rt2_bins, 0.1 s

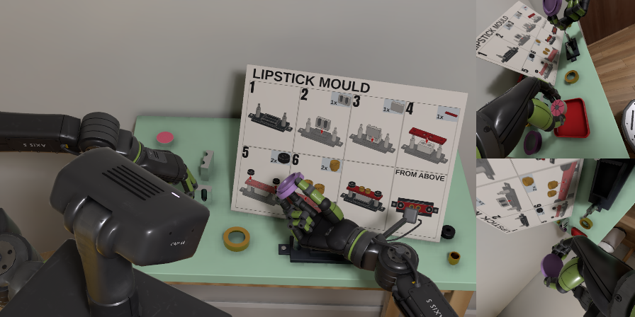R 431 -71 201, 4 82 57, 25 55 -80, 50, tips 15 14 124, 24 78 125, 6 78 125, -10 43 56, -22 42 51. L 383 155 80, -1 -7 -100, -73 68 -4, 33, tips 15 -22 125, 23 -69 125, 6 -70 125, -10 -43 56, -22 -42 51. Base. Camera -402 -402 1152, 63 33 -70, 48 -88 2

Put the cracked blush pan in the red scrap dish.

0 128 128 128 128 128 128 163 128 128 128 128 128 128 128 128 128 128 128 128 128 128 128 127 129 119 131 127 128 207 128 128 128 128 128 128 128 128 128 128 128 128 128 128 128 128 128 128
